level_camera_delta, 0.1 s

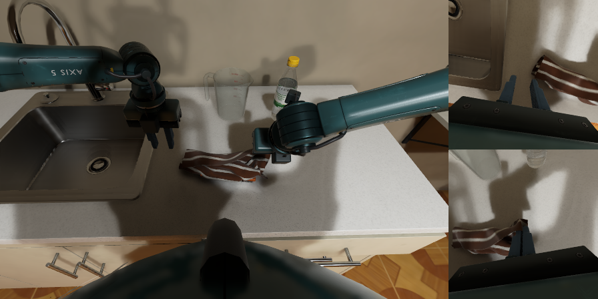R 116 398 358, 0 85 53, 100 0 0, 2. L -156 391 375, -1 100 1, 100 1 -2, 30. Base. Head 0 48. Camera 1403, 0 74 67, 100 0 0

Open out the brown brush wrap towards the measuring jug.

R496495504497500500502 L501500494504506500500 B500500500 E500500
